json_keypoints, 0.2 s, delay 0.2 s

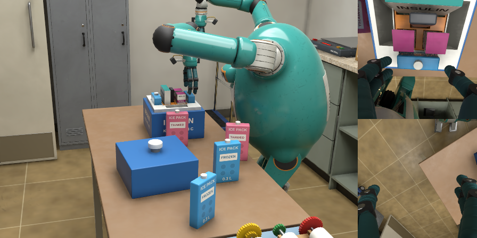R 371 -400 1096, 0 0 -100, 0 100 0, 126, tips 0 -75 146, 12 74 147, -12 74 147. L 332 10 992, 0 0 -100, 46 -89 0, 90, tips 0 56 145, 12 -51 147, -12 -51 147. Base. Camera -54 1754 1504, 22 -91 -34, -97 -24 1
{"right": {"points": [371.4, -399.6, 1216.1, 371.1, -472.8, 1096.2, 371.3, -326.7, 1096.0], "thumb": [0.0, -74.9, 145.6], "index": [11.5, 73.6, 146.7], "middle": [-11.5, 73.7, 146.7]}, "left": {"points": [332.9, 9.2, 1112.4, 357.7, -39.2, 992.2, 307.0, 58.2, 992.7], "thumb": [0.0, 56.0, 145.3], "index": [11.5, -50.9, 146.8], "middle": [-11.5, -51.0, 147.1]}, "base": [0.0, 0.0, 0.000]}

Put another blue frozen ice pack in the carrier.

{"right": {"points": [371.2, -399.6, 1216.3, 370.9, -472.9, 1096.4, 371.1, -326.8, 1096.2]}, "left": {"points": [332.9, 9.1, 1165.4, 359.0, -42.0, 1045.0, 305.4, 61.2, 1045.7], "thumb": [0.0, 56.9, 145.3], "index": [11.5, -55.9, 146.8], "middle": [-11.5, -55.9, 147.0]}, "base": [0.0, 0.1, 0.000]}
